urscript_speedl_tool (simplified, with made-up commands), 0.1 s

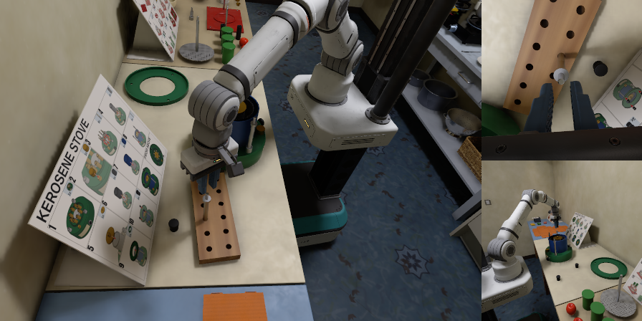R -4 554 424, 0 100 0, -78 0 -62, 18. Base. Camera 722, 9 73 67, 99 -13 0

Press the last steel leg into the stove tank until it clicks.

speedl(in_tool([-0.004, -0.004, 0.104, 0.00, 0.00, 0.00]), a=5)
rq_move(214)
set_base([0.000, 0.000, 0.00])
